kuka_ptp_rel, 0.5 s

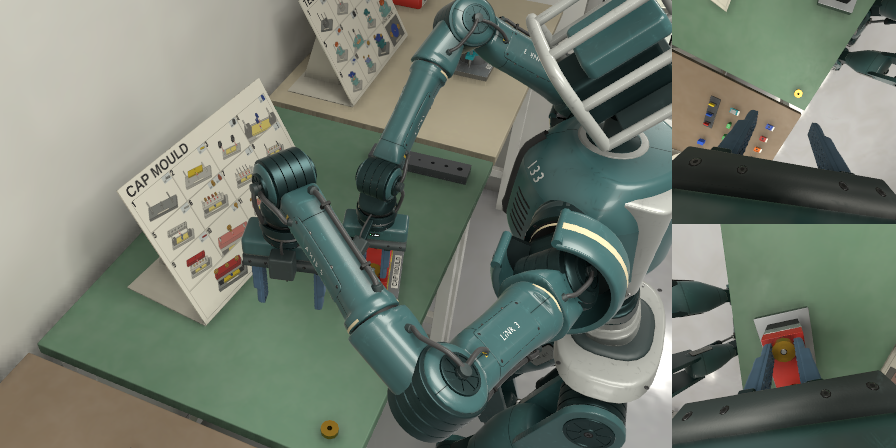R joints 123 -13 -124 93 -51 53 157, 357 103 100, 0 1 -100, 97 26 0, 27. L joints 136 72 -110 104 110 -110 -42, 379 380 302, 0 0 -100, -97 -25 0, 68. Torso joints 399. Base. Camera 61 967 1046, 29 -68 -68, -92 -40 1

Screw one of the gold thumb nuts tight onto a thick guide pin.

R: PTP_REL {A1 -1.73, A2 0.98, A3 1.58, A4 0.01, A5 -2.70, A6 1.51, A7 -10.26}
R: GRIP(39.0)
